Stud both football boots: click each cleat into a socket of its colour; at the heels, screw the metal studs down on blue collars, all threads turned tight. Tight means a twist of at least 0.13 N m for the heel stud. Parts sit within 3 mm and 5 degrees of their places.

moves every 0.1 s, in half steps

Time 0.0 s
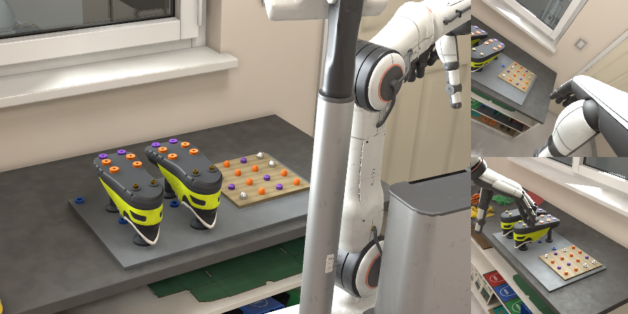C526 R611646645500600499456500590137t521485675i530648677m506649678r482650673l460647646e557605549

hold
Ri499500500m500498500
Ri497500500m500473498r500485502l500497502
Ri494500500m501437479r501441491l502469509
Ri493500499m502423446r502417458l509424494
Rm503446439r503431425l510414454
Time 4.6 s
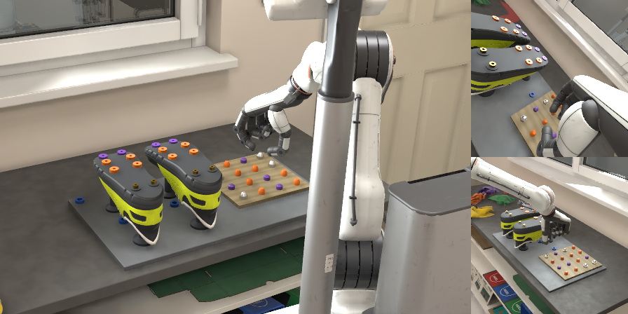C526 R524711691501600499416501555019t524538654i524595656m509562605r486557593l470556585e560609581

R456532521502492501500
R458530521503492502500
R464526520503494502500
R468522518502494501500
R472518513
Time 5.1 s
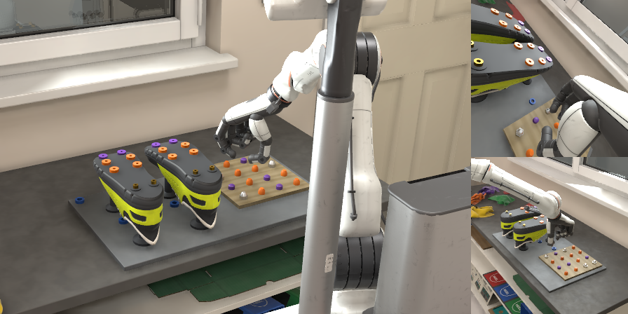C526 R513719696500600499413501549019t524538654i524595656m509562605r486557593l470556585e556614591

R479516511502496501500
R485510506
hold
hold
hold
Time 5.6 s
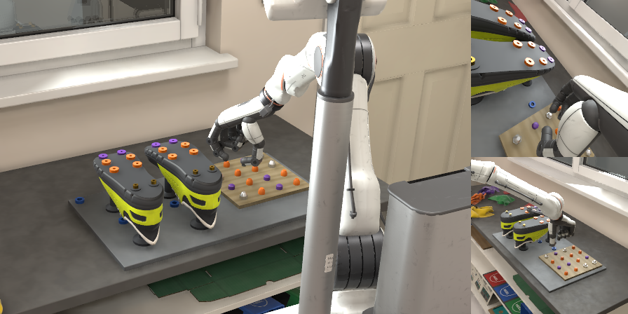C526 R509721698500600500412500547019t524538654i524595656m509562605r486557593l470556585e555615594

hold
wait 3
R502496497
hold
hold
hold
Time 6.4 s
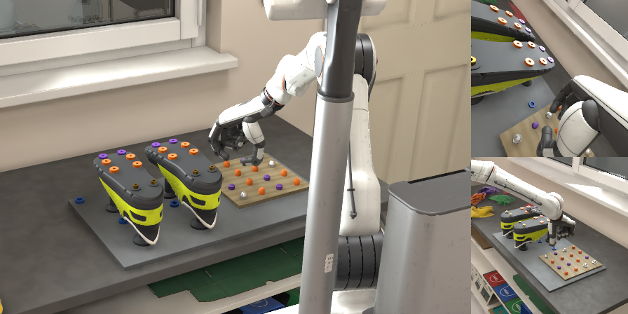C526 R510721698500600500412500547019t524538654i524595656m509562605r486557593l470556585e555615593

R497522500t500504500i500497500
R492546501i500498500l500500499
R490560500500502500500t501511497i502490497m500500497r499500497l500500497
R493556502t500502500i500497500m500500501r499500500l500499500
R498546499t501506497i501492497m500500499r500500499l501500499
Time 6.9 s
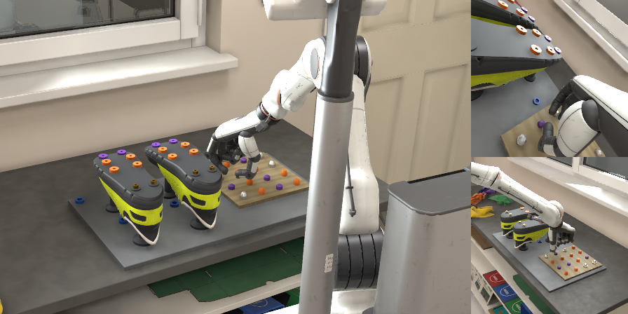C526 R508733699500600499412500548007t525546653i525588655m509561604r486557592l470556583e554618598

R500534497t499495502i499502502m500500502r500500502l501500502
R501514498t500501500i500496499m500501500r500501500l501500500
R501504498t499496502i499503502m500501502r500500501l500500501
R501498498t500498501
Rt500498501m500500501
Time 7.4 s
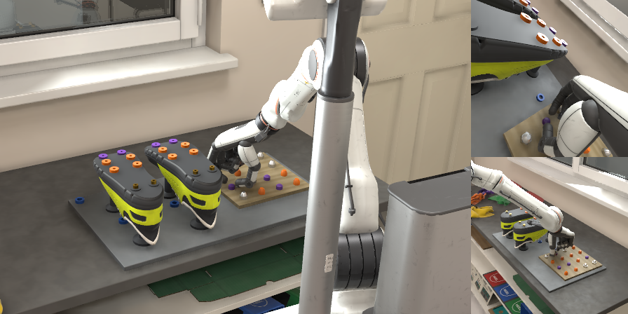C526 R508737699500600500412500548011t524544654i525589656m509562605r486557593l470555584e553619600

R501500498t500504500i500497500
R501508498t500506500i500495500
R500514497i501495500
R500512497t500503500i501495500
R500504497500500503500t500502500i500495500
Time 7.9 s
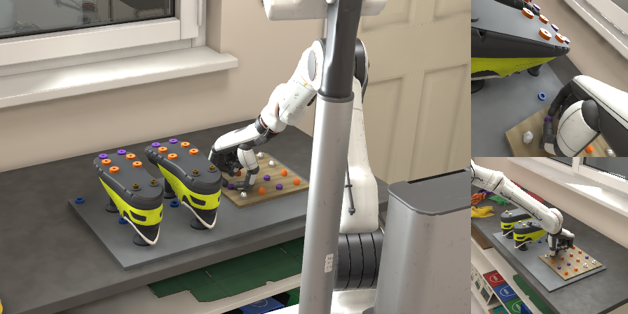C526 R507740699500600500412500548003t524549655i526585657m509562605r486557593l470555585e553620601

R501498498t500497500i500499500
R501498498500500500500t500500499i500498499m500500499r500500499l500500499
Rt501504498i501495497m500500495r500500496l501500496
Rt501506497i501494496
Ri501495497m500500495r500500496l501501496
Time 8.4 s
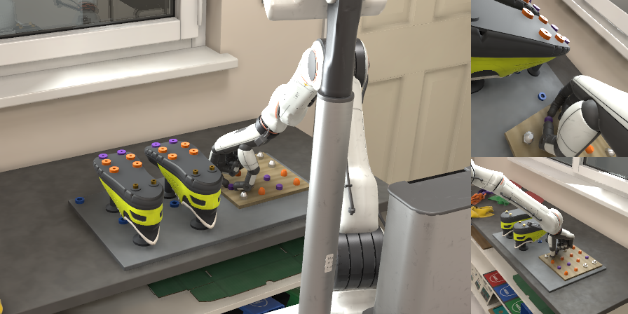C526 R507740699499600500412500548002t524549654i526582656m509562601r486557590l470556581e553620601

Rt501507498i501494498m500500496r500500496l501501496
Rm500500496r500500496
Rm500500496r500501496l500501497
R501490498i501493497m500500496r500501496l500501497
R500480497t500507497i501492497m500500496r500501496l500501497
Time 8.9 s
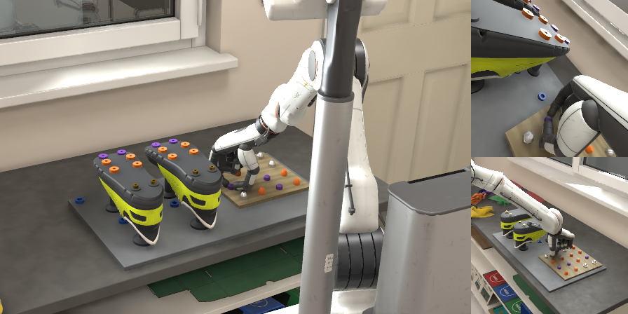C526 R507739699499600500412500548001t525549654i526582656m509562595r486558584l470557576e553619601

R497474498m500500496r499501497l500501497
R492470497
R484454495m500501497r499502498l500501498
R476434492
R464416487
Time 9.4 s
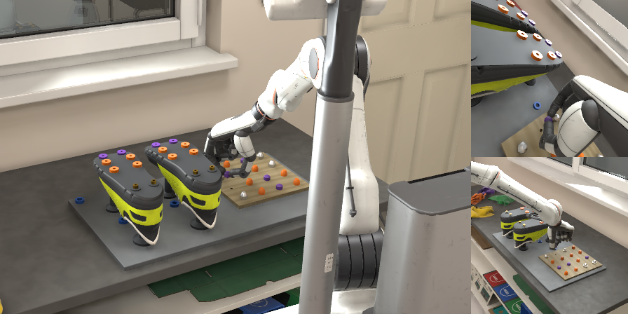C526 R504728698499600500412499548002t524549654i526582657m509563589r486559580l469559573e553616596

R457404484m500501499r500502499
R445404480
R438410479
R426420475
R415434472
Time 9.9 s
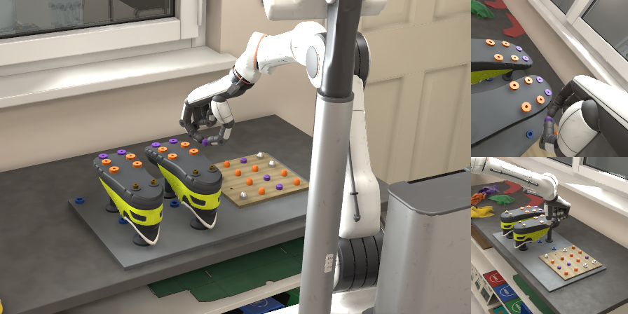C526 R488704693500600500413500548002t524549654i526582657m509564589r486561579l469559572e550612586

R403454468
R397474466
R397490466
R395500466
R395508466
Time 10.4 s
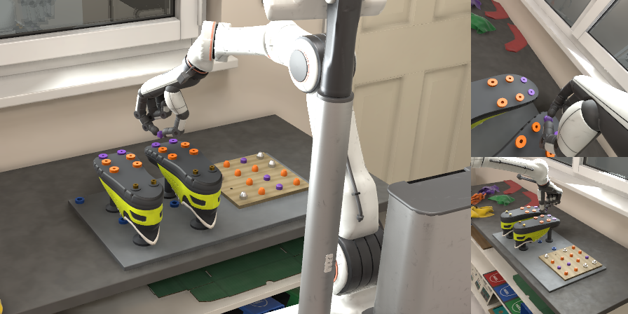C526 R460698685500600499413501548002t524549654i526582657m509564589r486561579l469559572e543613585

R395510466
R402508467
R409506470
R428504475
R450502483
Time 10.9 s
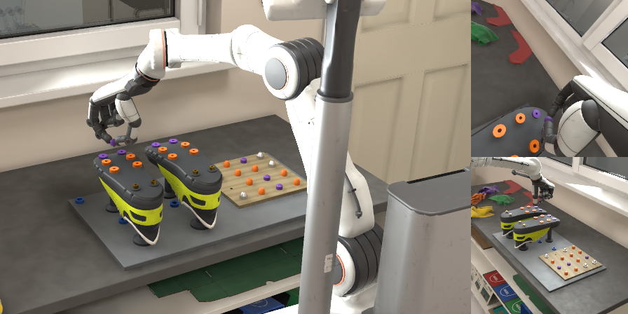C526 R434701676501600500412501548002t524549654i526582657m509564589r486561580l469559572e532617587

R476498492
hold
hold
hold
hold
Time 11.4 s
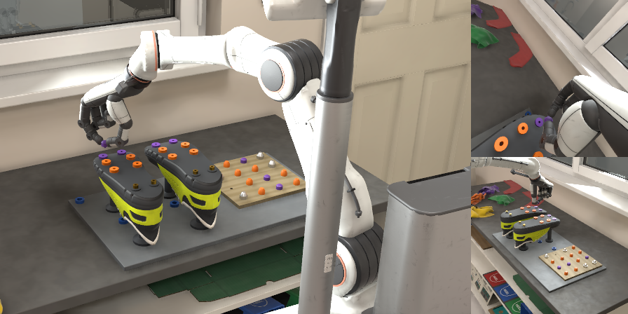C526 R431701675500600500412500548002t524549654i526582657m509564589r486561580l469559572e530618587

R503498500
hold
R504498501
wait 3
R501504493
R497512488
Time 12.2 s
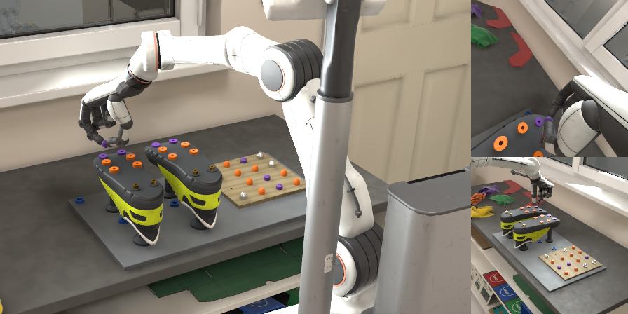C526 R431701675500600500412500548002t524549654i526582657m509564589r486561580l469559572e531618587

R497516485
R497512488
R498508493
R501508498
R503508500
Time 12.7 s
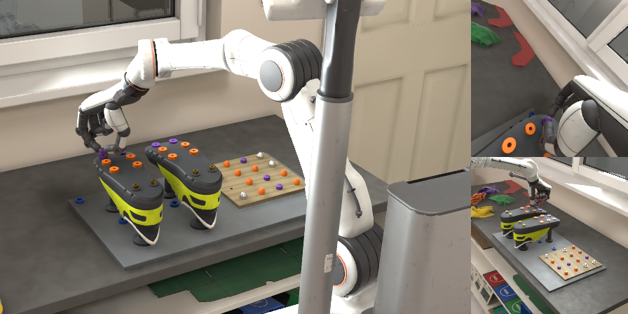C526 R430705673500600500412500548002t524549654i526582657m509564589r486561580l469559572e530618587

R503506500
hold
hold
R504500498t501505498i501494497
Rt500502499i500498499
Rt500499500i500501500
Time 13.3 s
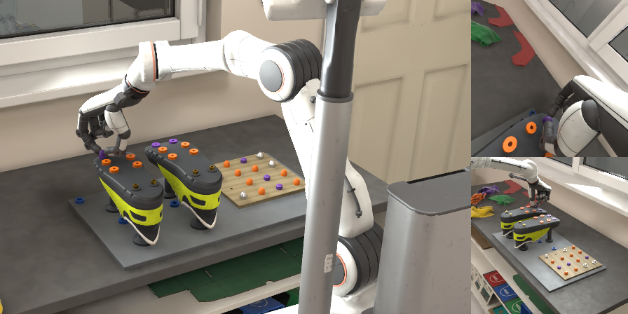C526 R430706673500600500412500548002t524549654i526582657m509564589r486561580l469559572e530618587

Rt500498500i500501500
R503498500t500498500i500502500
R503494500t500497500i500502500
R503484500t500494500i499507500m500499503r500499502l500499502
R506474499t500495500m500499508
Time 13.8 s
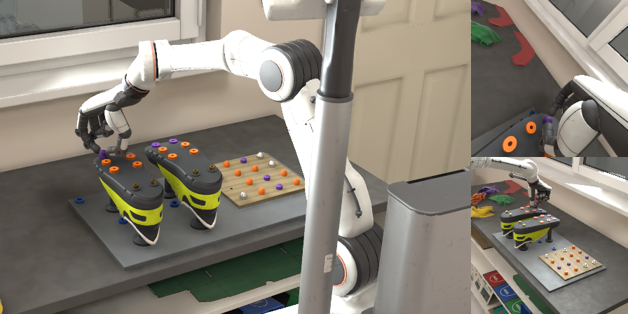C526 R430705673500600500412500548008t524545654i525586657m509563589r486561580l469559573e530618587

R516470502t500498501m500498512r500497508l501497507
R532472507m500499510r500498506l501498505
R557472514m500500508
R579474519m500500503r500500503l501500502
R594480523m500500503l501500502
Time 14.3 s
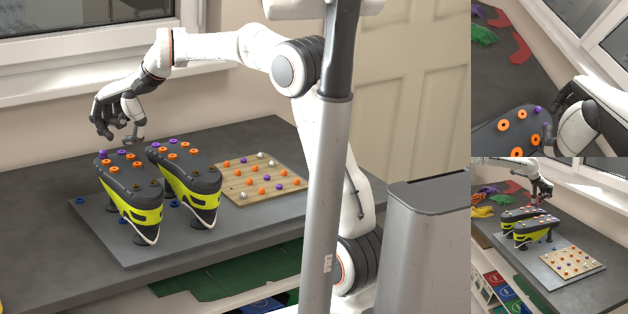C526 R441698676499600500412499548012t524543655i524591657m509561603r486558588l469556579e537614584

R600486525r500500503l501500502
R606492527r500500503l500500502
R607500525r500500503l500500503
R604508526r500500503
R606514527r500499502l501500502
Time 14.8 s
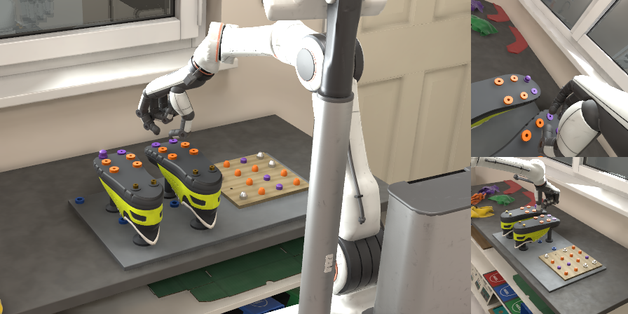C526 R469697683499600500412499548012t524543655i524591657m509561605r486558592l469556583e547611581

R604520526
R602526526
R600532525l500500501
R600536525
R598542523
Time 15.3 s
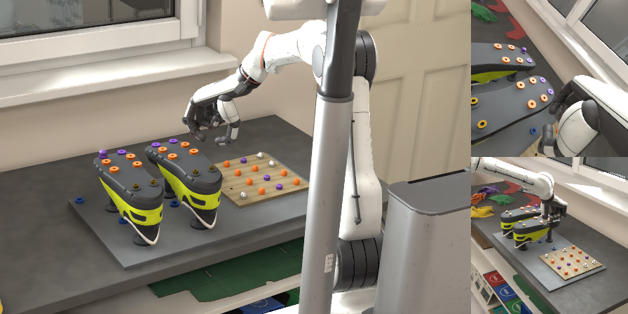C526 R496705690499600500412499548012t524543655i524591657m509561605r486557594l470556585e554610582

R593544524
R591550523
R590554522
R588560520
R584560520
